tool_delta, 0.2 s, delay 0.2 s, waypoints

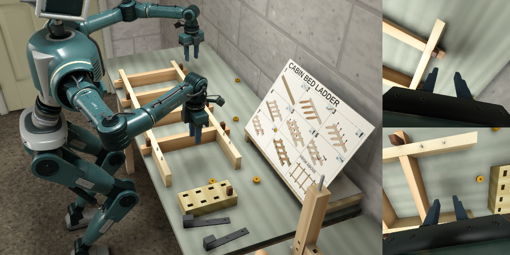R 14 847 1069, 0 100 0, 42 0 -91, 31. L 2 852 1666, 0 100 0, 82 0 57, 39. Base. Camera 964, 0 60 80, 100 0 0

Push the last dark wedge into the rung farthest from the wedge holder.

R507601499500500504500 L500500500501500501500 B500500500
